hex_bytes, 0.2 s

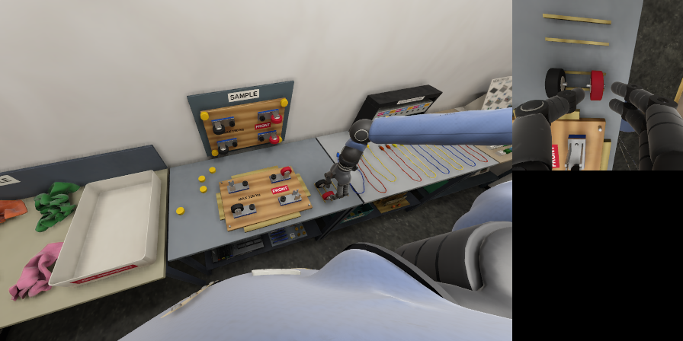R 390 767 461, 2 100 -6, 28 -6 -96, 40, tips 0 -32 176, 15 30 178, -15 30 178. Camera 856, 0 79 61, 100 1 0

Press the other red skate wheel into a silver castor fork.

7FB7F18B17FC7FB816CA68008217F88007E37F98007E37F9
